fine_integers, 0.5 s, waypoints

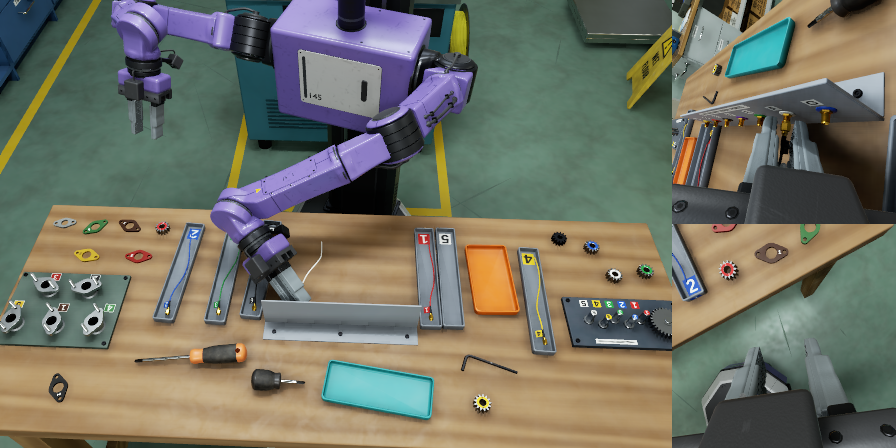R 419 -330 153, 37 0 -93, 0 -100 0, 38. L 639 102 41, 42 78 -46, 18 -57 -80, 15. Base. Camera 1128 357 950, -59 -22 -78, -34 94 0
41919,-33025,15266,30830,-28,5935,3793,63870,10239,4051,-20990,578,-5803,1454,0,0,0

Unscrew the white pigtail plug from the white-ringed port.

41886,-33013,15270,30816,-38,5955,3793,63888,10259,4128,-26273,-2745,-8931,0,3,0,-1
